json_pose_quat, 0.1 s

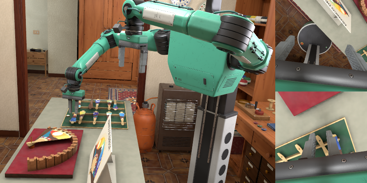R 444 -525 108, 1 0 -100, 61 -79 0, 23. L 498 -8 460, 0 0 -100, 0 -100 0, 110. Base. Camera 1213 806 672, -65 -70 -27, -74 66 7
{"right": {"position": [0.444, -0.525, 0.108], "rotation": [0.000, 0.947, 0.322, 0.003], "gripper": 0.023}, "left": {"position": [0.498, -0.008, 0.460], "rotation": [0.000, 1.000, 0.000, 0.000], "gripper": 0.110}, "base": [0.000, 0.000, 0.000]}

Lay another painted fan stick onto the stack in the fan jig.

{"right": {"position": [0.397, -0.551, 0.101], "rotation": [-0.003, 0.917, 0.400, 0.002]}}
